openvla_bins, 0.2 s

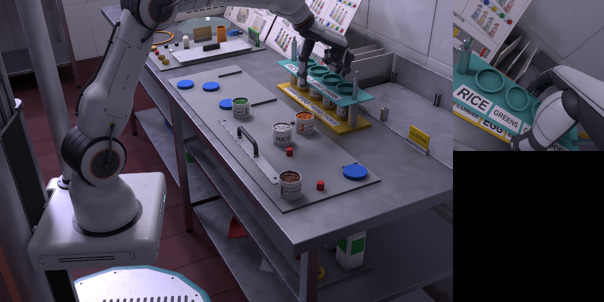R 287 -224 1513, 6 86 51, 92 -24 31, 104, tips 21 3 177, 34 129 178, 9 129 178, -14 61 80, -31 60 72. Camera 722, -5 -85 -53

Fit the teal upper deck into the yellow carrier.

127 129 128 128 128 128 202 127 107 128 129 140 128 128 138 129 128 128 128 128 128 128
